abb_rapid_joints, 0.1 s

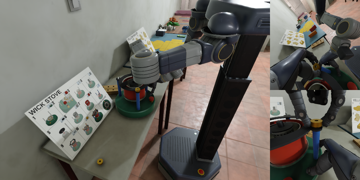R joints 59 22 -134 106 -38 -83 133, 378 -10 71, 44 41 -80, 75 -66 7, 76, tips 16 1 124, 23 92 126, 6 93 125, -10 41 66, -21 39 59. L joints 30 87 -99 100 107 -50 -39, 378 -18 210, 0 0 -100, 16 99 0, 23, tips 15 -27 125, 24 -64 125, 6 -65 126, -10 -40 66, -21 -39 59. Torso joints 633. Base. Camera 265 828 700, 18 -78 -59, -98 -20 -4
T_ROB_R: MoveAbsJ [59.1,21.7,-133.9,105.5,-37.7,-83.4,133.4], vmax, fine, tool0;
T_ROB_R: g_MoveTo 75.9;
T_ROB_R: Set_thumb [16.0,1.4,124.3];
T_ROB_R: Set_index [23.4,92.1,125.6];
T_ROB_R: Set_middle [6.0,92.6,125.2];
T_ROB_R: Set_ring [-9.8,40.5,65.8];
T_ROB_R: Set_little [-20.9,38.8,59.3];
T_ROB_L: MoveAbsJ [30.3,86.6,-99.1,100.0,107.2,-50.3,-38.5], vmax, fine, tool0;
T_ROB_L: g_MoveTo 22.5;
T_ROB_L: Set_thumb [15.0,-27.2,125.1];
T_ROB_L: Set_index [24.0,-64.4,125.4];
T_ROB_L: Set_middle [6.3,-65.2,125.6];
T_ROB_L: Set_ring [-10.2,-40.4,66.3];
T_ROB_L: Set_little [-21.1,-39.2,59.1];
Set_torso [633.2];
Set_base [0.0,0.0,0.0];

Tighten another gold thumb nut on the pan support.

T_ROB_R: MoveAbsJ [58.7,21.2,-133.8,103.9,-38.2,-83.3,133.5], vmax, fine, tool0;
T_ROB_R: g_MoveTo 72.4;
T_ROB_R: Set_thumb [5.1,3.9,123.6];
T_ROB_R: Set_index [23.4,92.2,125.6];
T_ROB_R: Set_middle [5.0,90.5,125.2];
T_ROB_R: Set_ring [-9.9,40.6,65.1];
T_ROB_R: Set_little [-21.0,38.8,58.9];
T_ROB_L: MoveAbsJ [30.0,86.0,-98.4,98.8,108.3,-52.1,-41.4], vmax, fine, tool0;
T_ROB_L: g_MoveTo 6.7;
T_ROB_L: Set_thumb [16.0,-35.3,122.1];
T_ROB_L: Set_index [23.0,-63.4,124.4];
T_ROB_L: Set_middle [6.3,-63.2,123.6];
T_ROB_L: Set_ring [-10.2,-40.4,63.3];
T_ROB_L: Set_little [-21.1,-39.3,57.1];
